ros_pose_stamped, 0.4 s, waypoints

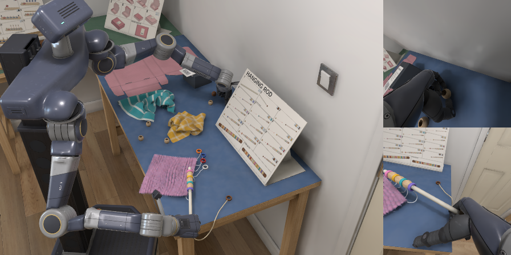R 459 -282 779, -4 44 -90, 97 23 7, 36, tips 60 -13 115, 21 42 62, 5 33 87, -10 37 59, -15 24 69. L 593 483 778, 0 0 -100, -3 -100 0, 14, tips 17 -26 107, 17 -67 108, 6 -43 74, -10 -40 66, -22 -39 60. Base. Camera 560 -1169 1953, -7 77 -63, 100 7 -2
right_pose: {position: {x: 0.4592, y: -0.2820, z: 0.7785}, orientation: {x: -0.598, y: -0.769, z: -0.165, w: 0.154}}
right_gripper: {position: 0.0358}
right_thumb: {thumb_x: 0.0598, thumb_y: -0.0131, thumb_z: 0.1152}
right_index: {index_x: 0.0211, index_y: 0.0424, index_z: 0.0623}
right_middle: {middle_x: 0.0052, middle_y: 0.0331, middle_z: 0.0870}
right_ring: {ring_x: -0.0099, ring_y: 0.0373, ring_z: 0.0588}
right_little: {little_x: -0.0147, little_y: 0.0239, little_z: 0.0690}
left_pose: {position: {x: 0.5932, y: 0.4826, z: 0.7781}, orientation: {x: 1.000, y: -0.015, z: 0.002, w: 0.000}}
left_gripper: {position: 0.0140}
left_thumb: {thumb_x: 0.0171, thumb_y: -0.0264, thumb_z: 0.1065}
left_index: {index_x: 0.0174, index_y: -0.0675, index_z: 0.1080}
left_middle: {middle_x: 0.0059, middle_y: -0.0433, middle_z: 0.0744}
left_ring: {ring_x: -0.0095, ring_y: -0.0404, ring_z: 0.0659}
left_little: {little_x: -0.0216, little_y: -0.0386, little_z: 0.0597}
base: {forward: 0.0000, left: 0.0000, turn_left: 0.000}

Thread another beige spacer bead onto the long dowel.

right_pose: {position: {x: 0.4587, y: -0.2830, z: 0.7781}, orientation: {x: -0.598, y: -0.769, z: -0.166, w: 0.155}}
right_gripper: {position: 0.0356}
right_thumb: {thumb_x: 0.0596, thumb_y: -0.0131, thumb_z: 0.1159}
right_index: {index_x: 0.0211, index_y: 0.0424, index_z: 0.0618}
right_middle: {middle_x: 0.0052, middle_y: 0.0331, middle_z: 0.0877}
right_ring: {ring_x: -0.0106, ring_y: 0.0403, ring_z: 0.0569}
right_little: {little_x: -0.0125, little_y: 0.0242, little_z: 0.0680}
left_pose: {position: {x: 0.5932, y: 0.4826, z: 0.7782}, orientation: {x: 1.000, y: -0.019, z: 0.003, w: 0.001}}
left_gripper: {position: 0.0096}
left_thumb: {thumb_x: 0.0175, thumb_y: -0.0278, thumb_z: 0.1065}
left_index: {index_x: 0.0177, index_y: -0.0640, index_z: 0.1082}
left_middle: {middle_x: 0.0057, middle_y: -0.0434, middle_z: 0.0742}
left_ring: {ring_x: -0.0095, ring_y: -0.0404, ring_z: 0.0657}
left_little: {little_x: -0.0214, little_y: -0.0391, little_z: 0.0593}
base: {forward: 0.0005, left: -0.0001, turn_left: -0.001}
